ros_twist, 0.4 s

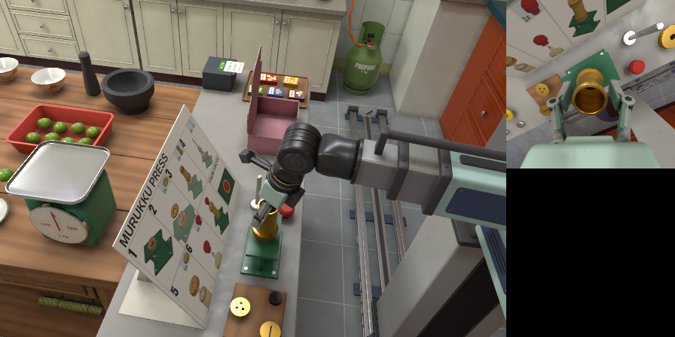R -50 -582 149, -11 -20 -97, -89 45 1, 62. Base. Camera 506 -571 826, -71 -6 -70, -14 99 5

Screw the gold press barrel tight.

twist: {linear: {x: 0.000, y: 0.003, z: 0.003}, angular: {x: 0.18, y: -0.06, z: 0.09}}
gripper: {position: 0.062}
cmd_vel: {linear: {x: 0.000, y: 0.000}, angular: {z: 0.000}}
